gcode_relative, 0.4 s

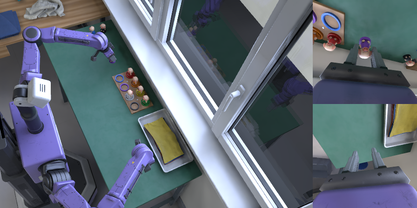R 469 -289 873, 14 2 -99, 99 10 14, 40. L 542 427 835, 37 10 -93, -25 97 0, 39. Base. Camera 167 -734 2410, 28 42 -86, 92 -38 11

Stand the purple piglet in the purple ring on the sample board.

T2 G91 G1 X3.7 Y-91.3 Z-1.5 A0.4 B0.0 C-5.5 S34.9
